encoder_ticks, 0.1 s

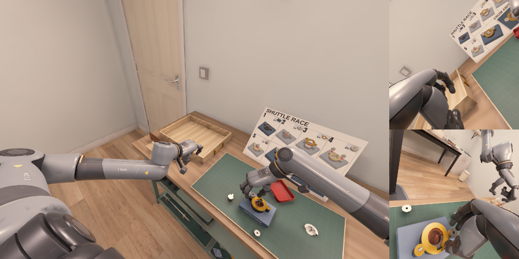R joints 64 35 -65 81 106 -71 -68, 544 6 875, 0 -1 -100, -45 90 0, 31, tips 17 23 123, 26 70 125, 6 70 125, -13 41 65. L joints 8 85 -39 122 4 -33 72, 558 304 926, 34 6 -94, -92 21 -32, 20, tips 17 -21 108, 26 -72 109, 6 -44 75, -13 -40 66. Torso joints 668. Camera 127 44 1440, 71 41 -57, 50 -87 0
2774,2443,1312,2966,3253,1243,1278,31,17,23,123,26,70,125,6,70,125,-13,41,65,2137,3011,1606,3439,2096,1668,2866,20,17,-21,108,26,-72,109,6,-44,75,-13,-40,66,668

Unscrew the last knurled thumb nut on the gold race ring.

2744,2515,1292,3089,3170,1385,1510,31,17,23,123,26,71,125,6,70,125,-13,40,67,2137,3010,1606,3439,2096,1668,2866,21,17,-21,108,26,-72,109,6,-44,75,-13,-40,66,668
